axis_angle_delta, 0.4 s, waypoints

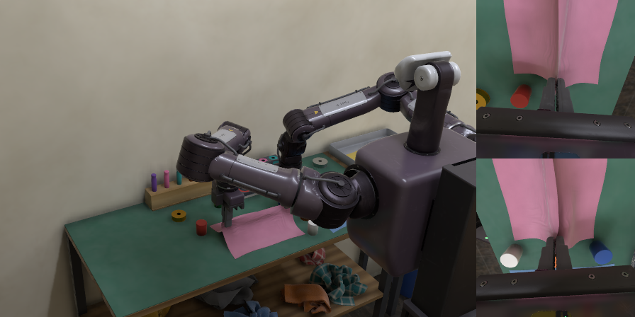R 474 60 66, 0 0 -100, 100 3 0, 2. L 467 271 66, 0 -1 -100, -100 -3 0, 2. Base. Camera -732 922 1038, 76 -43 -49, -47 -88 4

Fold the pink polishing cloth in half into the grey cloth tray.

right position: 0.0 0.0 4.4; rotation: -0.76 0.02 0.65 0.7; gripper: 0.1
left position: 0.0 0.1 4.4; rotation: 0.78 0.62 0.10 0.2; gripper: 0.1
base: 0.0 0.0 0.0
